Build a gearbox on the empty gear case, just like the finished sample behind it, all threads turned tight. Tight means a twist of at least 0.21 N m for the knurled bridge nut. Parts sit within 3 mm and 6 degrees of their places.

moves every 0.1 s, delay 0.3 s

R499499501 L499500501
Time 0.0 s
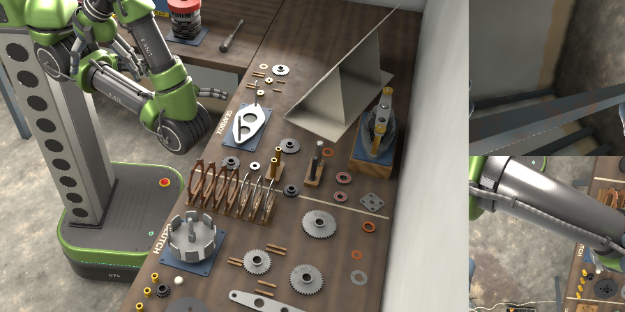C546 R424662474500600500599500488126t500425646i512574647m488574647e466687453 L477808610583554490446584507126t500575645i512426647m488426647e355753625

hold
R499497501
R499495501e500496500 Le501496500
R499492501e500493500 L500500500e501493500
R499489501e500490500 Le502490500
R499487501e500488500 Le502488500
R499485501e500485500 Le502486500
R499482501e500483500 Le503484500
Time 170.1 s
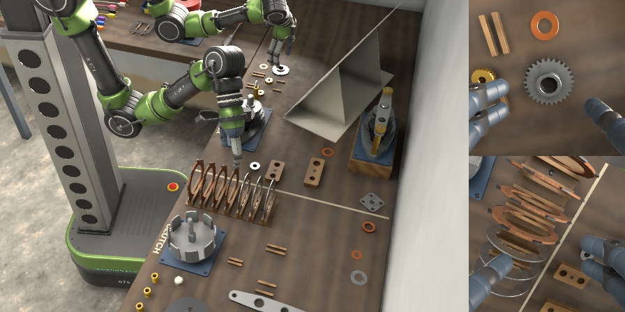C546 R493718460500600500482500598060t500460645i512538646m488538646e424715496 L538744601499600499560502580067t500543645i512458647m488458647e446711605

hold
hold
L499505500500502500500
L500511501500505500500
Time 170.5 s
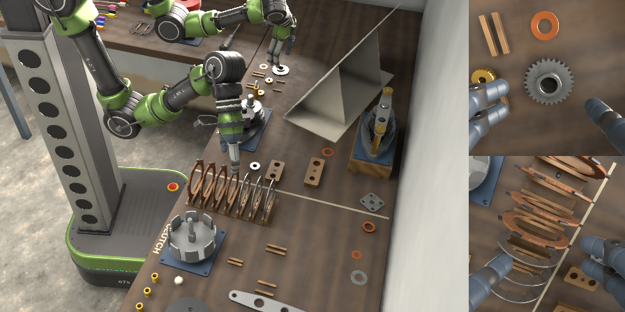C546 R493719458500600500484500599060t500461645i512538646m488538646e423715496 L538744601499600499560502580067t500543645i512458647m488458647e446711605

L499522501500507500500
L500528502499508499500
L499528501
L499522501
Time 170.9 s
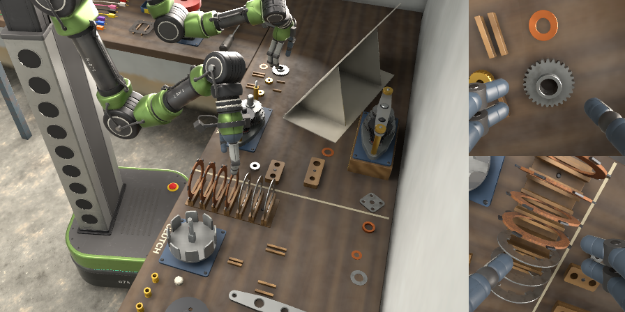C546 R493719458500600499484501599060t500460645i512538646m488538646e423715496 L538746601499600499562502578067t500543645i512458647m488458647e446711605

L499513500
hold
hold
Lt500501500
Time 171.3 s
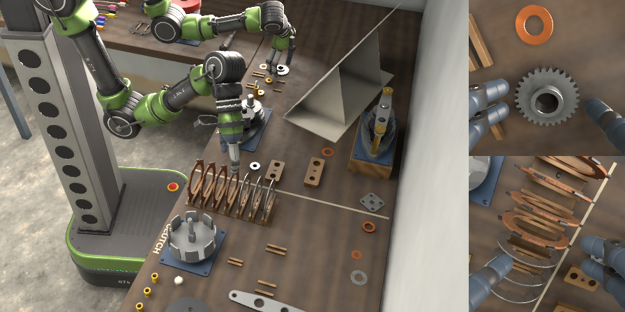C546 R493719458500600499484501599060t500460645i512538646m488538646e423715496 L538755601499600498567502574067t500543645i512458647m488458647e443712606

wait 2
Lt500495500i500505500m500505500
hold
Li500505500m500505500
Lt500495500i500505500m500505500
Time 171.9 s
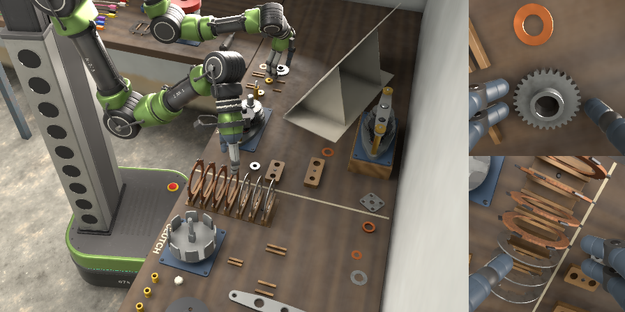C546 R493719458500600499484501599060t500460645i512538646m488538646e423715496 L538756601500600498567501574066t500542645i512459647m488459647e443712606

Lt500495500i500505500m500505500
Lt500495500i500505500m500505500
L499501500500500501500t500495500i500505500m500505500
Lt500495500i500499500m500505500
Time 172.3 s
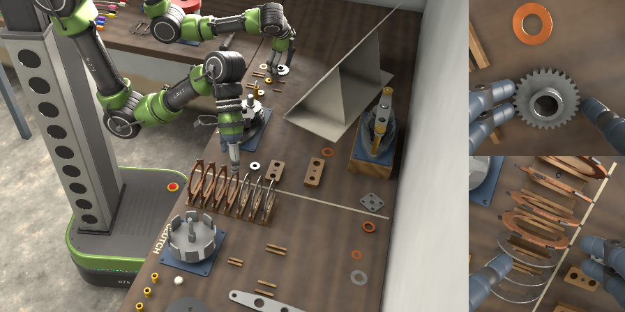C546 R493719458500600499484501599060t500461645i512538646m488538646e423715496 L538756601500600498567501574057t500539645i512464647m488464647e443712606

Lt500500501m500505500
L498501500t500487498i500510498m500509498
Lt500474493i500521495m500519495
Lt500464486i500528491m500527491
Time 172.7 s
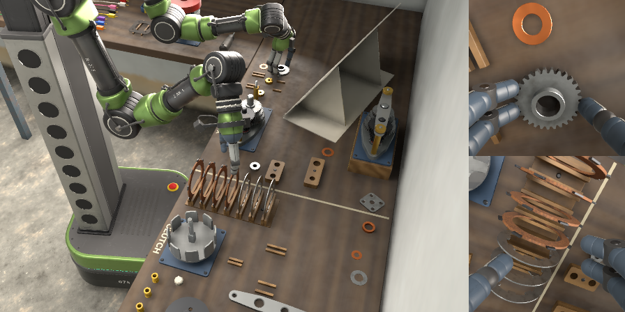C546 R493719458500600499484501599060t500460645i512538646m488538646e423715496 L538755601499600499567501574052t500537645i512466647m488469647e443712606

L498498500i500526492
L498494500t500469489i500527492m500528491
L498487500t500472490i500525493
L499474498500501500500t500471489i500525492m500525492
L496463491500504500500
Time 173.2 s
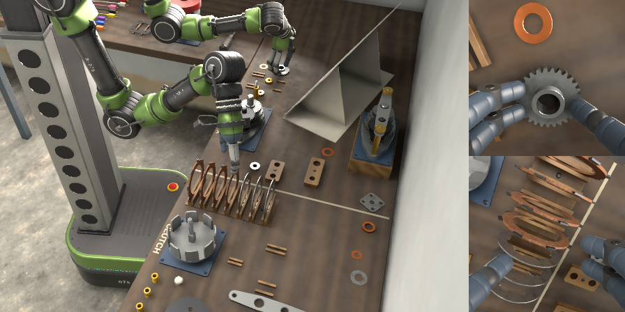C546 R492719458500600499484501599060t500460645i512538646m488538646e423715496 L538755601499600499567502574037t500528643i512473645m488473646e443712606

L490456480500508500500t500470488i500526491m500526491
L485455468500513500500
L481456458500517500500
L478461452499519500500
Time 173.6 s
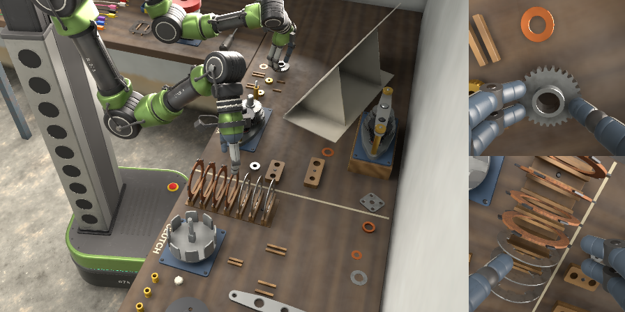C546 R493719458500600499484501599060t500461645i512538646m488538646e423715496 L538748600499600499568502573037t500528643i512473646m488474646e444712606

L476464448499521501500
L475469447499522501500
L475472446500523501500
L475475446500523500500
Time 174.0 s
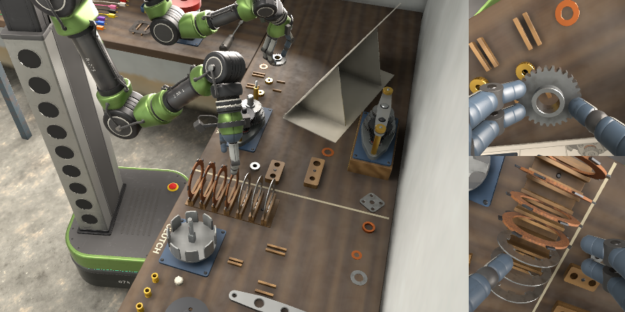C546 R493719458500600499484501599060t500460645i512538646m488538646e423715496 L531733586499600499581502558037t500528643i512473646m488474646e443712601

L475478446500523500500
L475481446499523501500
L475484445499523501500
L475489446499523501500
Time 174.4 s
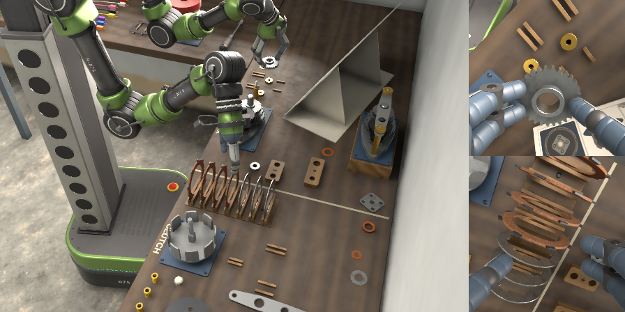C546 R493719458500600499484501599060t500461645i512538646m488538646e423715496 L523723567498600500594502534037t500528643i512473646m488474646e442711596

L476494447499522500500
L478501453500520500500
L481509460500517500500
L485514471500512500500
